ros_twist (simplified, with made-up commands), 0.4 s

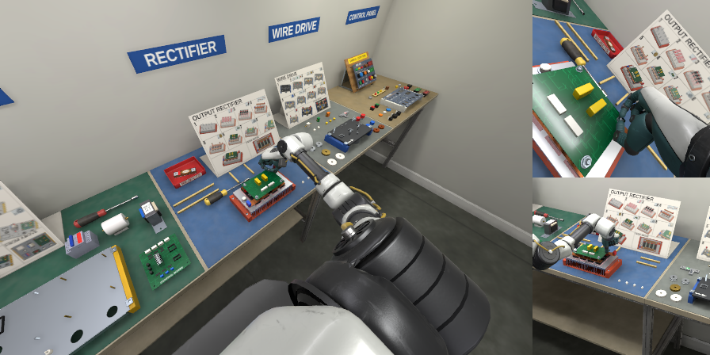R 505 -448 80, 7 3 -100, 93 36 8, 1, tips 17 34 106, 20 56 108, 6 44 65, -10 41 58, -21 40 52. Base. Head -40 48. Camera 51 -56 699, 51 -43 -74, -64 -77 0

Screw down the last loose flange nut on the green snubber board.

twist: {linear: {x: -0.004, y: -0.002, z: 0.000}, angular: {x: 0.00, y: -0.01, z: -1.52}}
gripper: {position: 0.000}
thumb: {thumb_x: 0.000, thumb_y: 0.000, thumb_z: 0.000}
index: {index_x: 0.000, index_y: 0.000, index_z: 0.000}
middle: {middle_x: 0.000, middle_y: 0.003, middle_z: -0.004}
ring: {ring_x: -0.002, ring_y: 0.002, ring_z: -0.002}
little: {little_x: -0.001, little_y: 0.003, little_z: -0.003}
cmd_vel: {linear: {x: 0.000, y: 0.000}, angular: {z: 0.000}}
head: {pan: 0.00, tilt: 0.00}
